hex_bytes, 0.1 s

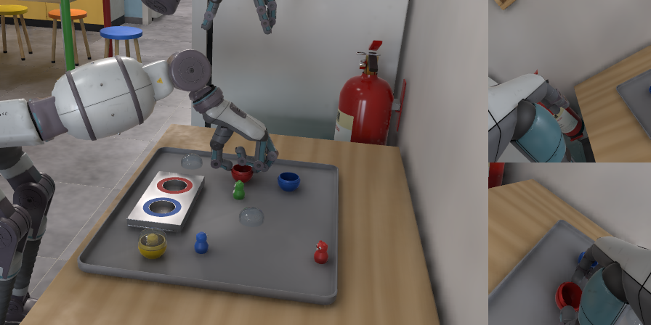R 20 540 1087, 0 100 0, 99 0 -12, 24, tips 24 27 133, 25 89 135, 9 54 90. L -3 276 1332, 0 100 0, -100 0 4, 119, tips 21 14 152, 30 -130 154, 6 -130 154. Camera 1324, 2 43 90, 100 -5 0

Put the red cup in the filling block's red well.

7FE7F37E9800800800EC78008008008008008008078007EA800800800800800800000800800800800800800800800800
